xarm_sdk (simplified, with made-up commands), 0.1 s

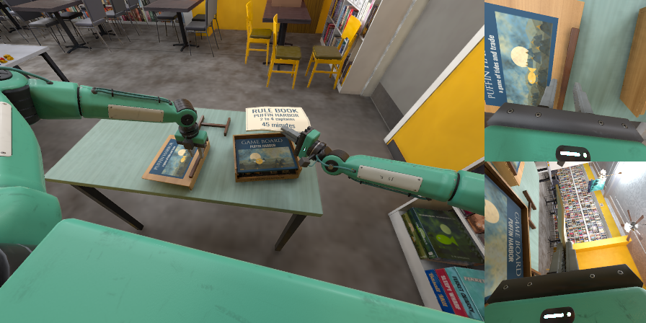R 654 -29 201, 56 83 2, -2 -1 100, 4. L 559 308 85, 0 0 -100, 3 -100 0, 31. Base. Camera 130 17 641, 61 14 -78, 22 -98 0
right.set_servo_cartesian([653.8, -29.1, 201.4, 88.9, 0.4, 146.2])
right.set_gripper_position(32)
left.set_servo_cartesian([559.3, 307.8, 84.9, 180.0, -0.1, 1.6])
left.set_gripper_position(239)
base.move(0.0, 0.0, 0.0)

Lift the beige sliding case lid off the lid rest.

right.set_servo_cartesian([606.5, -17.4, 197.1, 87.7, 1.6, 149.8])
right.set_gripper_position(0)
left.set_servo_cartesian([559.3, 307.9, 85.1, 180.0, -0.1, 1.6])
